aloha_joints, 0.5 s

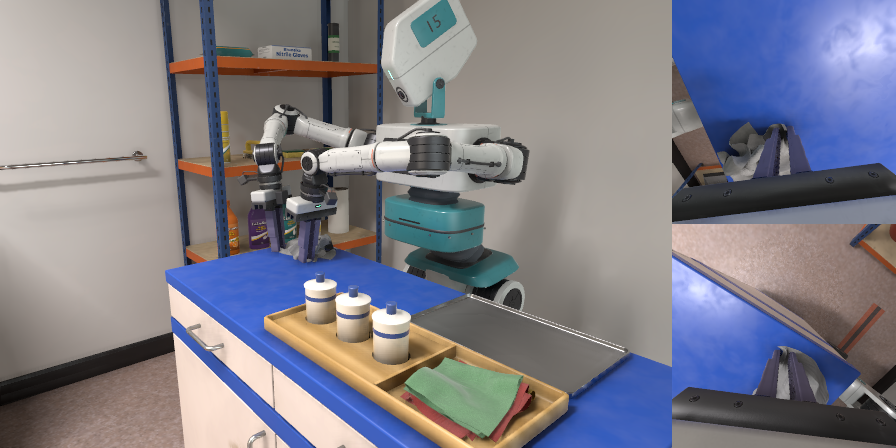R joints 119 47 -124 107 -69 70 -64, 435 -219 14, -4 9 -100, -91 -41 0, 15. L joints 99 7 -98 88 -79 71 172, 430 -86 15, 1 -21 -98, 100 4 0, 13. Torso joints 218. Base. Camera 1115 934 404, -59 -77 -24, -79 61 -1
[1.720, 0.116, -1.715, 1.532, -1.384, 1.245, 2.996, 0.10, 2.068, 0.819, -2.171, 1.861, -1.209, 1.228, -1.118, 0.12, 0.218, 0.000, 0.000, 0.000]

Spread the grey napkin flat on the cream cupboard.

[1.716, 0.118, -1.718, 1.535, -1.389, 1.240, 2.998, 0.05, 2.062, 0.821, -2.174, 1.864, -1.216, 1.222, -1.116, 0.05, 0.218, 0.000, 0.000, 0.000]
